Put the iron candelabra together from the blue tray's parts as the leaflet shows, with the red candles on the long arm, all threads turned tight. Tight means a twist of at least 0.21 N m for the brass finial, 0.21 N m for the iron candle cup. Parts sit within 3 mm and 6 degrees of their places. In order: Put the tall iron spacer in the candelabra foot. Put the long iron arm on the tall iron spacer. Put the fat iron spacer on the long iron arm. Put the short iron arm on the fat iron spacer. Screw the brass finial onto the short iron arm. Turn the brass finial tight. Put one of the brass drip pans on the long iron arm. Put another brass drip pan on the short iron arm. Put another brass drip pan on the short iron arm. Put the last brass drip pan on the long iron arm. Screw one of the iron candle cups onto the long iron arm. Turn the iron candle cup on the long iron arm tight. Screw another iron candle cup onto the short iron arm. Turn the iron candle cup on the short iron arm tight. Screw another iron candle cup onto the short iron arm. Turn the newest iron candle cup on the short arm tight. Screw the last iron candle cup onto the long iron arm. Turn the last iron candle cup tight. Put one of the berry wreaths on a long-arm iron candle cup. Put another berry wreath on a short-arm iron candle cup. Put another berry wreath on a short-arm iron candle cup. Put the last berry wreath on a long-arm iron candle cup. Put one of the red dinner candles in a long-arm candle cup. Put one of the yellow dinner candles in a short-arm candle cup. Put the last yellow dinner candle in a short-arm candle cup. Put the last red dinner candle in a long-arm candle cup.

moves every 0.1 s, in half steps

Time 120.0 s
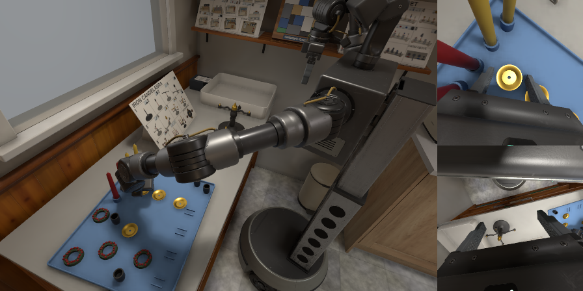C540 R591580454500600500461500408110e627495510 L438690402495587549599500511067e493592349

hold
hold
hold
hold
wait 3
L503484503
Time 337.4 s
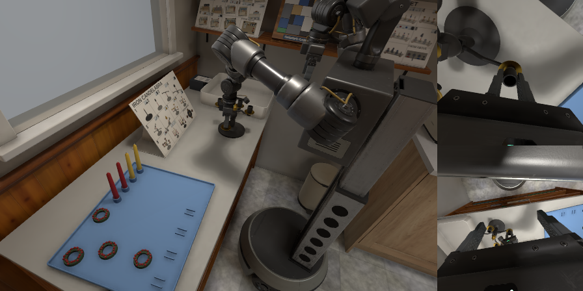C540 R589580450500600500469500405110e619495509 L526664490500600500488500401028e517555442

L500502500500492500510
L500502500500480500508
L500502500500458500500
L500500500500434500500
L500500500500412500500
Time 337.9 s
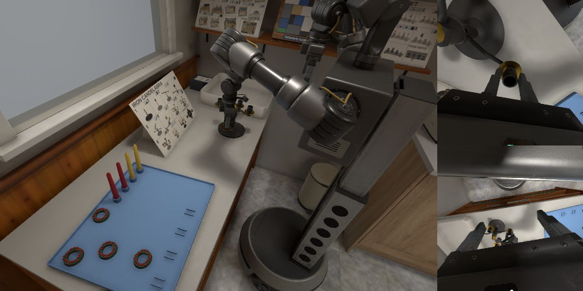C540 R589580450500600500469500405110e619495509 L526665490500600500516500401036e516557441

L500500500500398500500
L500500500500390500500
L500498500500390500500
L500500500500388500500
L500500500500390500500
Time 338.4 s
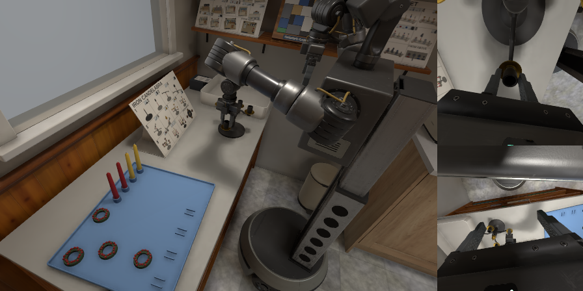C540 R589580450500600500469500405110e619495509 L526664490500600500591500458036e511564438

L500500500500388500500
L498500499500390500500
L500500500500390500500
L502500501500388500500e496520498
L500500500499388502500e498506499
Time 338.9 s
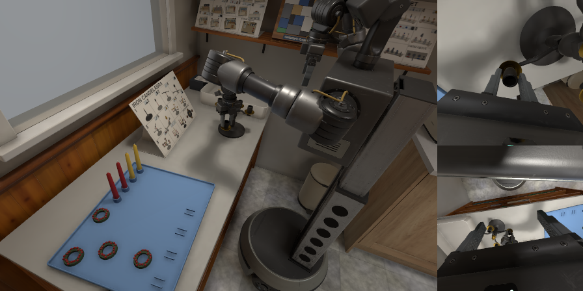C540 R589580450500600500469500405110e619495509 L526664490500600500584499555036e509571436

L501500498500390500500e500502500
L502500501500390500500e500498500
L500500500500390500500e503502503
L500500500500390500500e500498500
L500500500500390500500e500498500
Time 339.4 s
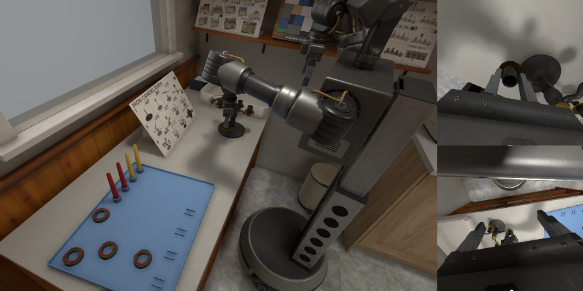C540 R589580450500600500469500405110e619495509 L526665490500600500498500600036e509571436

L500500500500390500500e500498500
L500500500500390500500e500500500
L501500498500388500500e500502500
L500500500501390498500e500500500
L500500500501388498500e500502500
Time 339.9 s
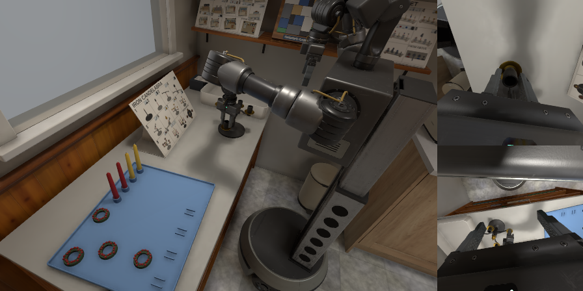C540 R589580450500600500468500405110e619495509 L526665490500600500414500552036e509571436

L500500500500392500500e500498500
L501500498500408500500
L502498501500430500482e498508499
L500500500500450500500e500498500
L500500500500470500500e506482505
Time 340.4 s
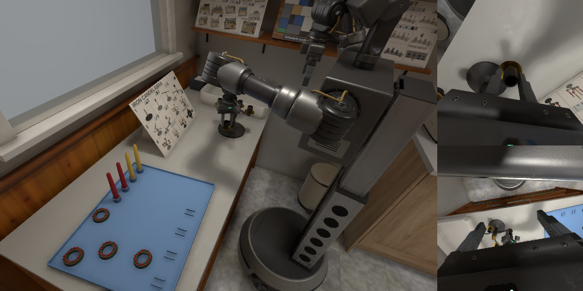C540 R589580450500600500468500405110e619495509 L526665490500600500402500479028e509572436

L500500500500494500500
L500500500500516500500
L500500500500544500500
L500500500500568500500
L500500500500590500500
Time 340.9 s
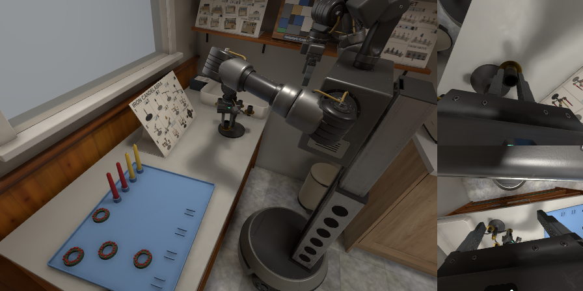C540 R589580450500600500469500405110e619496509 L526665490500600500400500503028e510568437

L500500500500604500500
L500500500500612500500
L500500500500610500500
L500500500500612500500
L500500500499612502500e517470512
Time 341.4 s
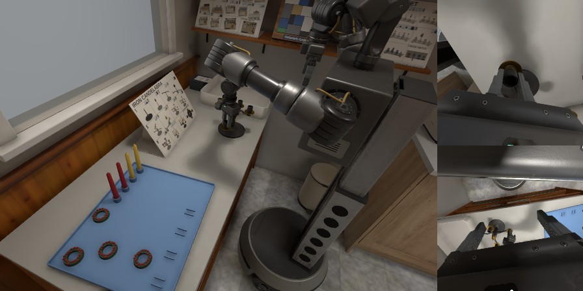C540 R589580450500600500469500405110e619496509 L526665490500600500448500585027e512563438

L500500500499612502500
L500500500500614500500
L500500500500614500500
L500500500499612502500e506494505
L500500500500610500500
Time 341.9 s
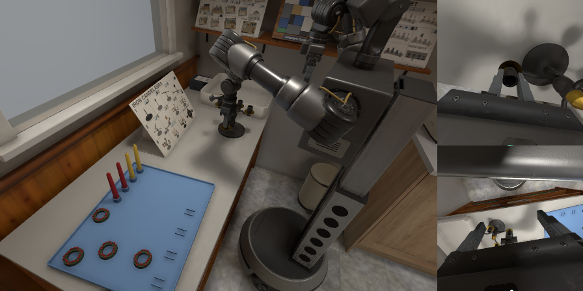C540 R589580450500600500469500405110e619495509 L526665490500600500546500589028e515558441

L500500500500612500500e500500500
L500500500500614500500e496506498
L500500500500614500500
L500500500500612500500e498504499
L500500500500612500500
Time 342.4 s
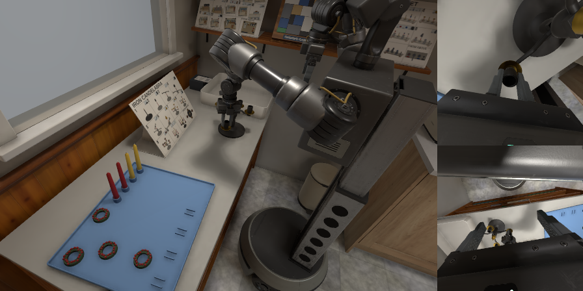C540 R589580450500600500469500405110e619495509 L526665490500600500600500506027e515558441

L500500500500612500500e498502499
L500500500500612500500
L500500500500612500500e500500500
L500500500500612500500e497502497
L500500500500612500500e499498497
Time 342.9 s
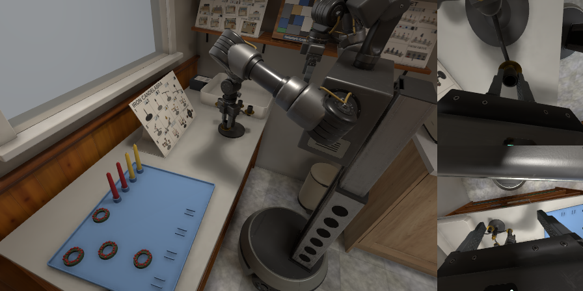C540 R589580450500600500469500405110e619495509 L526665490500600500557500418027e515558441

L500500500500608500500e498502499
L500500500500594500500
L500500500500572500500
L500500500500542500500
hold
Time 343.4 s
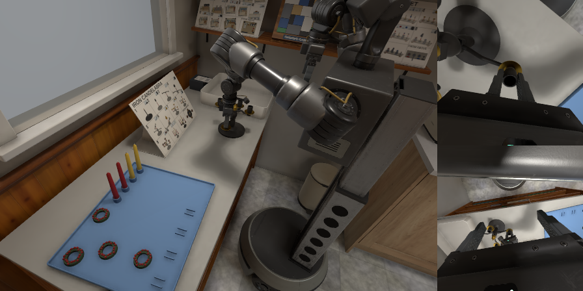C540 R589580450500600500469500405110e619495509 L526665490500600500487500401027e516556441

hold
hold
L500500500500492500510
L500500500500480500508
L500500500500458500500
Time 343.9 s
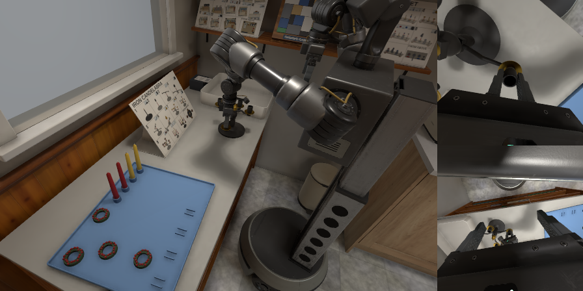C540 R589580450500600500469500405110e619495509 L526665490500600500492500400030e516557441

L500500500500436500500
L500500500500412500500
L500500500500396500500
L500500500500392500500
L501500498500390500500
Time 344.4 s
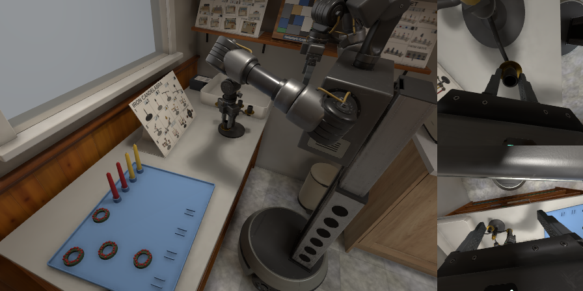C540 R589580450500600500469500405110e619495509 L526665490500600500566500425035e512563439

L500500500500388500500
L500500500500388500500
L500500500500390500500
L500500500500388500500
L500502500500390500500
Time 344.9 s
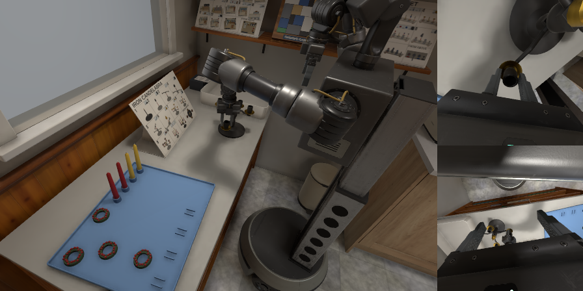C540 R589580450500600500469500405110e619495509 L526665490500600500599500516035e509570437

L500500500500388500500e500504500
L500500500499388502500
L502498501499390502500e503496503
L503500499500388500500e500500500
L500500500500388500500e502490501
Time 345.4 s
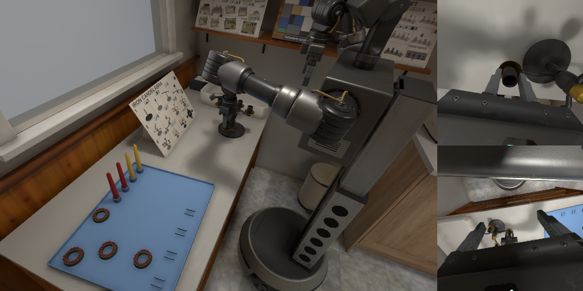C540 R589580450500600500468500405110e619495509 L526665490500600500537500593035e509571437

L501502498500390500500
L500498500500388500500e500500500
L500500500500386500500e500498500
L500498500500388500500e500496500
L501500498500390500500e500500500
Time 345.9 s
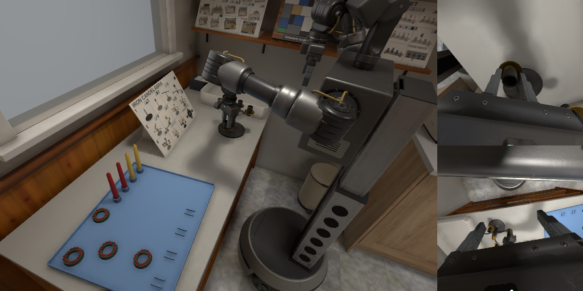C540 R589580450500600500469500405110e619495509 L526665490500600500441500581035e509571437

L500500500500388500500e500498500
L500500500500390500500e500502500
L500500500500392500500e500500500
L500500500500408500500e500496500
L500500500500426500483
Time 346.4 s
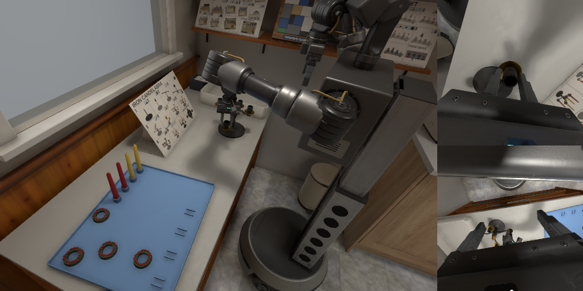C540 R589580450500600500468500405110e619495509 L526665490500600500400500498035e509571437

L500500500500450500500
L500500500501470498500
L500498500500494500500
L500500500500516500500
L500500500500544500500e504482502
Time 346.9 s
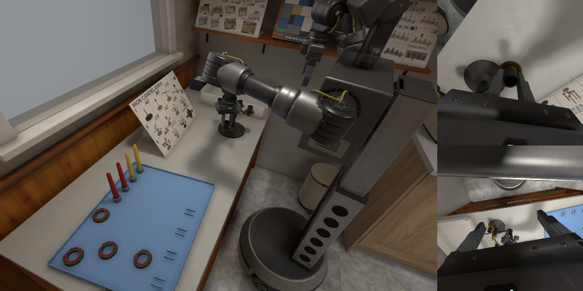C540 R589580450500600500469500405110e619495509 L526665490500600500403500478028e509572437

L500500500500568500500
L500500500500590500500
L500500500500604500500
L500500500500610500500
L500500500500612500500e512470508
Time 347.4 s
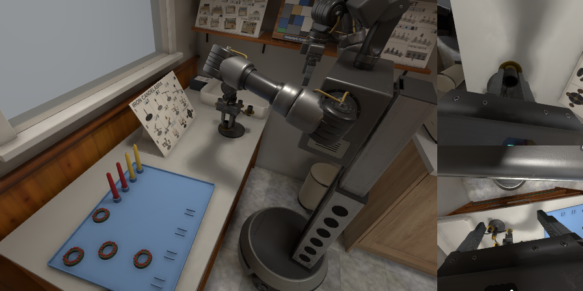C540 R589580450500600500469500405110e619496509 L526665490500600500417500556028e510567438

L500500500500612500500
L500500500500612500500
L500500500500612500500e516470509
L500500500500612500500
L500500500500612500500e510484507
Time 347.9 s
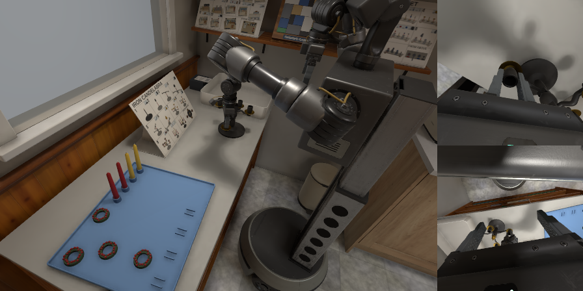C540 R589580450500600500469500405110e619495509 L526665490500600500504500600028e514559440

L500500500500614500500
L500500500500612500500e500500500
L500500500500612500500e498504499
L500500500500612500500e498502499
L500500500500612500500
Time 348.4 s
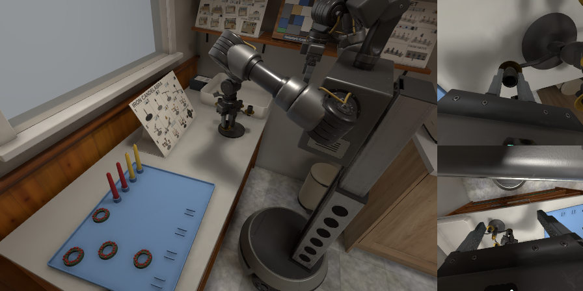C540 R589580450500600500469500405110e619495509 L526665490500600500588500548028e515558441

L500500500500612500500e500500500
L500500500500612500500e495504496
L500500500500614500500e500500500
L500500500500614500500e500500500
L500500500500612500500e498502499
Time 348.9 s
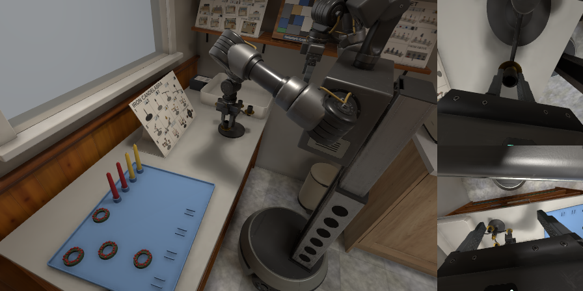C540 R589580450500600500469500405110e619495509 L526665490500600500586500449028e515558441

L500500500500612500500e498502499
L500500500500612500500e498504499
L500500500500608500500
L500500500500594500500
L500500500500574500500
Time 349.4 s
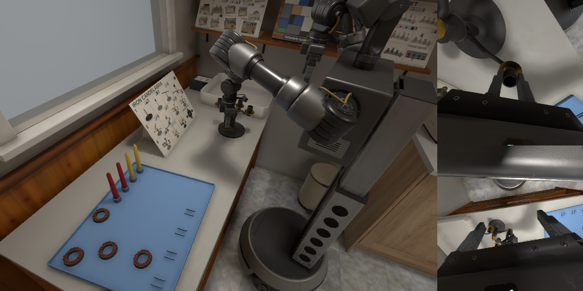C540 R589580450500600500469500405110e619495509 L526665490500600500506500400028e516557441

L500500500500542500500
hold
hold
hold
L500500500500492500510
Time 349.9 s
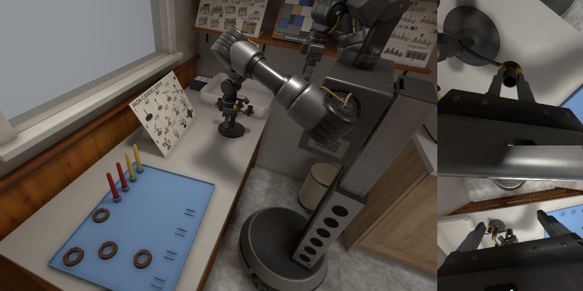C540 R589580450500600500469500405110e619495509 L526665490500600500488500401028e517556442

L500500500500480500508
L500500500500458500500
L500500500500436500500
L500500500500414500500
L500500500500398500500
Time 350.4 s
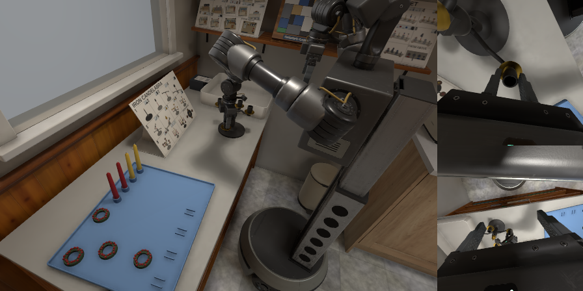C540 R589580450500600500469500405110e619495509 L526665490500600500533500406036e514559440

L500500500500390500500
L500500500500388500500
L500500500500390500500
L501500498500390500500
L500500500500390500500
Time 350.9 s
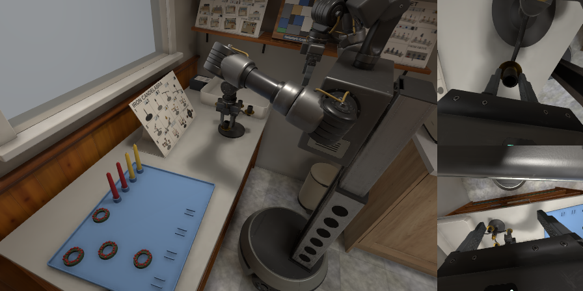C540 R589580450500600500469500405110e619495509 L526665490500600500597500477036e510566438

L500500500500388500500
L500500500500390500500
L500500500500388500500e494518495
L500500500500390500500e503502503
L500500500500390500500e500498500
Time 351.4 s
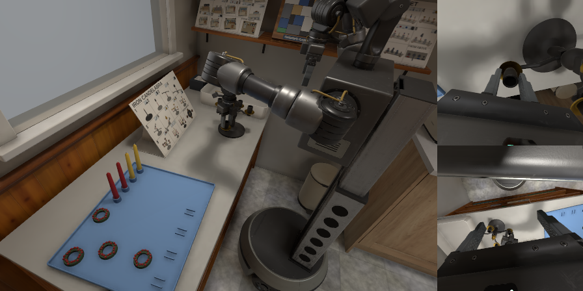C540 R588580450500600500468500405110e619495509 L525665490500600500571500571036e509572436

L502500501500390500500e500498500
L501500498500388500500e500502500
L500498500500390500500e505494504
L500500500500390500500
L500500500500388500500e500498500
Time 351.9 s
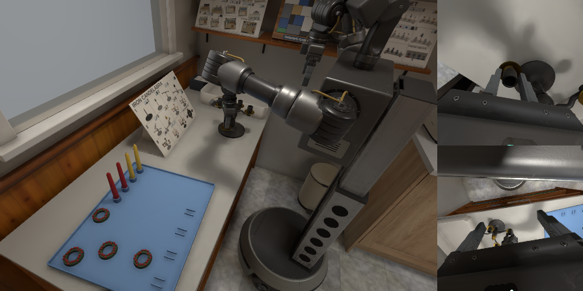C540 R589580450500600500469500405110e619496509 L526665490500600501477499597036e509572436

L501500498498390499500
L500498500500390500500e500496500
L502500501500388500500e500500500
L500500500500390500500e500496500
L500500500501394498500e500504500
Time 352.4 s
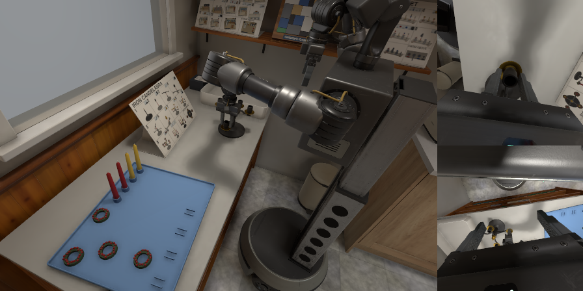C540 R589580450500600500469500405110e619496509 L526665490500600500405500532036e509572437

L500500500500408500500e500496500
L501500498500426500482e502494501
L500498500500450500500
L500500500500472500500
L500500500500496500500
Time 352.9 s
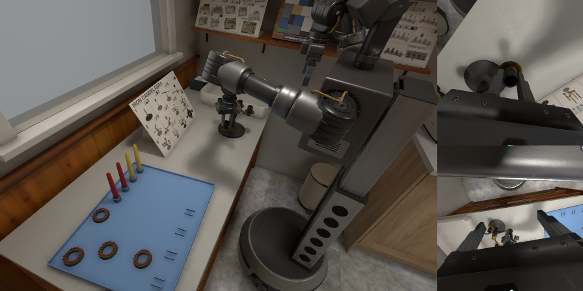C540 R589580450500600500469500405110e619496509 L526665490500600500403500474028e509572437

L500500500500518500500
L500500500500542500500
L500500500500566500500e506480505
L500500500500588500500
L500500500500606500500
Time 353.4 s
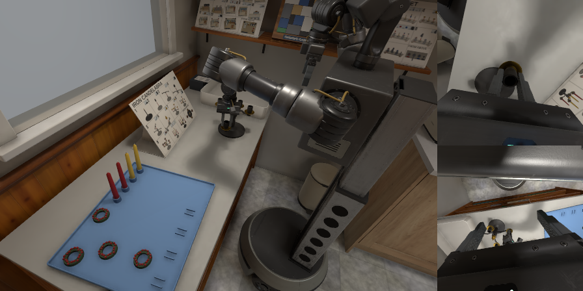C540 R589580450500600500469500405110e619495509 L526665490500600500402500519028e510568437

L500500500500612500500e510474507
L500500500500612500500
L500500500500612500500e514470508
L500500500500612500500
L500500500500612500500
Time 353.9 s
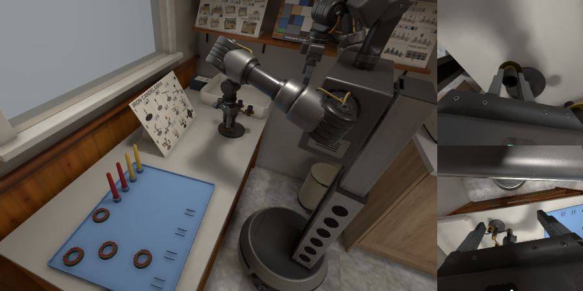C540 R589580450500600500469500405110e619495509 L526665490500600500465500594028e513561439

L500500500500612500500
L500500500500612500500e510486507
L500500500500614500500e502496501
L500500500500614500500e500500500
L500500500500612500500e498502499
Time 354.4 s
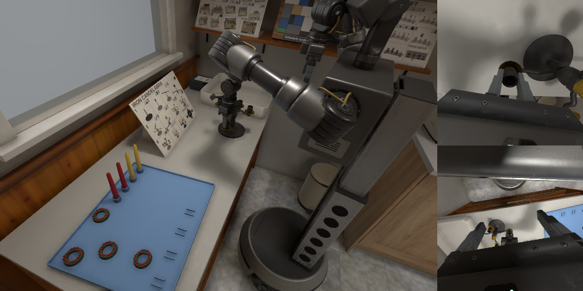C540 R589580450500600500469500405110e619495509 L526665490500600500563500578028e515558441

L500500500500612500500
L500500500500612500500e500500500
L500502500500612500500
L500500500500612500500e498504499
L500502500500612500500e495504496
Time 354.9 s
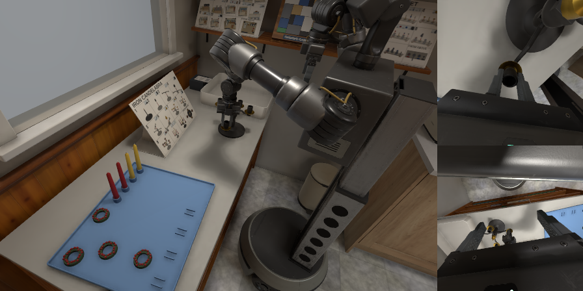C540 R589580450500600500469500405110e619495509 L526665490500600500599500487028e515558441

L500502500500612500500e500500500
L500502500500612500500e498502499
L500502500500612500500e498502499
L500502500500612500500e499498497
L500502500500608500500
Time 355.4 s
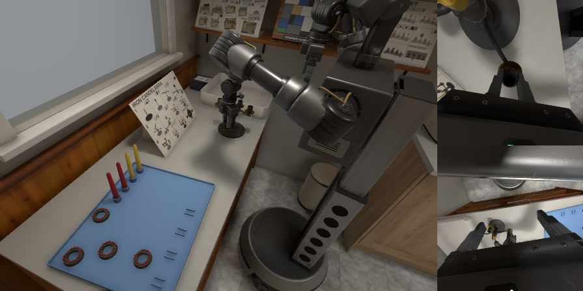C540 R589580450500600500469500405110e619495509 L526665490500600500540500408028e515558441

L500502500500594500500
L500502500500574500500
L500502500500542500500
L500502500500516500500
hold
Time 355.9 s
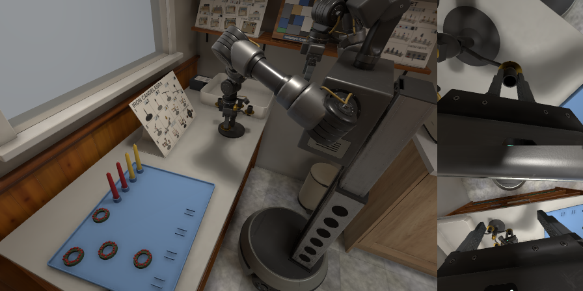C540 R589580450500600500469500405110e619495509 L526665490500600500487500401028e517555442

hold
L500500500500490500510
L500500500500480500508
L500502500500458500500
L500502500500436500500
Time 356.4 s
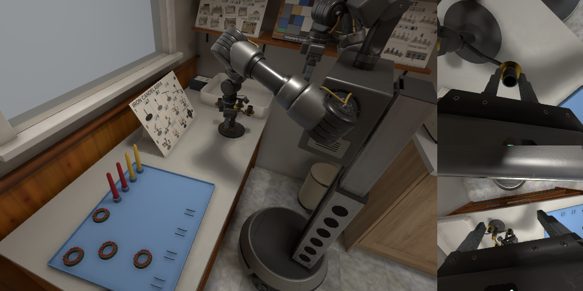C540 R589580450500600500469500405110e619495509 L526665490500600500502500400036e516556442

L500500500500412500500
L500498500500398500500
L500500500500390500500
L500500500500390500500
L500500500500388500500
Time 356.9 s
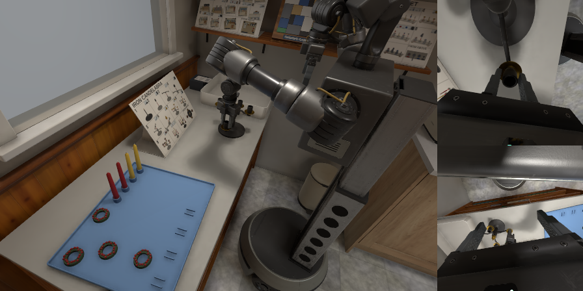C540 R589580450500600500469500405110e619495509 L526665490500600500580500440036e512563439

L500500500500388500500
L500500500500390500500
L500500500500390500500
L500500500500388500500
L501500498500388500500e494520495
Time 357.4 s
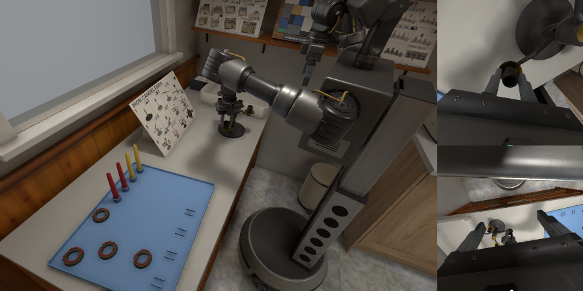C540 R589580450500600500469500405110e619495509 L526665490500600500593500536036e509571437

L500500500500388500500e498508499
L500500500500388500500e500502500
L500500500500388500500e505496504
L500500500500390500500
L500498500500388500500e503500503
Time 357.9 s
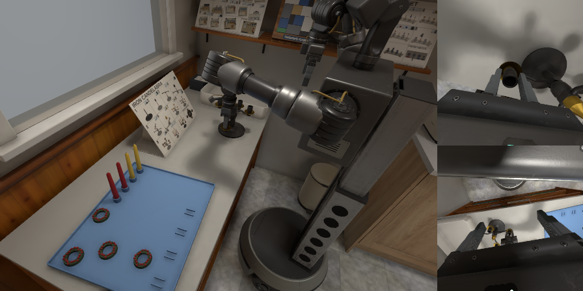C540 R589580450500600500469500405110e619496509 L526665490500600501518500598036e508572436

L501500498498390499500e503496503
L500500500500388500500e503496503
L500500500500390500500e500502500
L500500500500390500500e500502500
L500500500500390500500e500500500
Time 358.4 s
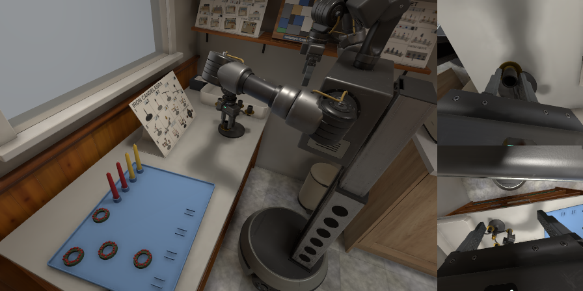C540 R589580450500600500469500405110e619496509 L526665490500600500427500568036e509572437

L500500500500388500500e500502500
L500500500500392500500e500498500
L502500501500410500500
L502498501500428500482e498508499
L501500498501450498500e499496497
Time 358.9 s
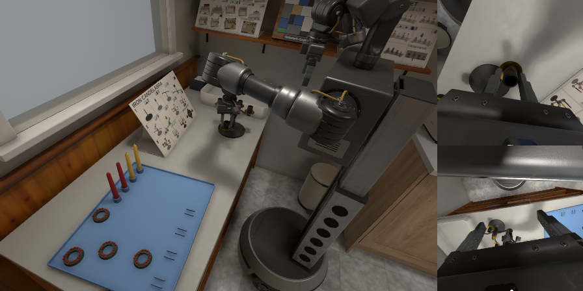C540 R589580450500600500469500405110e619495509 L526665490500600500401500487036e509573437

L499500497500470500500
L500500500500494500500e505488504
L500500500500514500500e505486504
L500500500500538500500
L500500500500560500500
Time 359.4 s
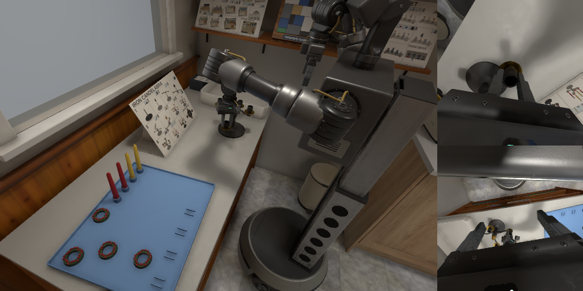C540 R589580450500600500469500405110e619495509 L526665490500600500401500487028e509570437

L500500500500582500500
L500500500500594500500
L500500500500598500500
L500500500500600500500
L500500500500602500500
